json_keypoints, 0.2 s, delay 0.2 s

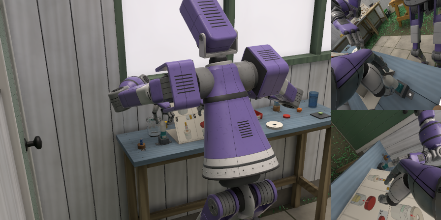R 420 -125 150, 43 -1 -90, 2 100 0, 18, tips 15 23 124, 15 70 125, 6 43 74, -10 40 66. L 477 81 122, -1 0 -100, 57 82 0, 41, tips 15 -19 124, 24 -74 125, 6 -74 125, -10 -40 66. Base. Camera -1179 708 863, 87 -34 -36, -37 -93 -3
{"right": {"points": [367.8, -123.4, 258.3, 419.2, -143.9, 150.1, 420.0, -105.6, 150.0], "thumb": [15.1, 23.3, 124.2], "index": [15.4, 69.8, 125.4], "middle": [6.2, 43.4, 74.1], "ring": [-10.0, 40.3, 66.5]}, "left": {"points": [477.8, 80.9, 241.7, 494.1, 105.8, 121.5, 459.8, 56.0, 121.8], "thumb": [15.2, -18.8, 124.3], "index": [23.7, -74.2, 125.3], "middle": [6.2, -74.5, 125.1], "ring": [-9.9, -40.2, 66.2]}, "base": [0.0, 0.0, 0.000]}

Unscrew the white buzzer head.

{"right": {"points": [368.0, -123.7, 258.2, 419.4, -143.9, 150.0, 420.2, -106.0, 150.0], "thumb": [14.7, 23.7, 124.6], "index": [15.1, 70.1, 125.4], "middle": [6.0, 43.5, 73.5], "ring": [-10.0, 40.3, 65.8]}, "left": {"points": [477.0, 80.3, 238.2, 503.9, 90.5, 118.2, 449.9, 70.2, 118.2], "thumb": [15.2, -20.3, 124.3], "index": [23.7, -73.4, 125.4], "middle": [6.2, -72.9, 125.0], "ring": [-9.9, -40.0, 66.3]}, "base": [0.0, 0.1, 0.000]}
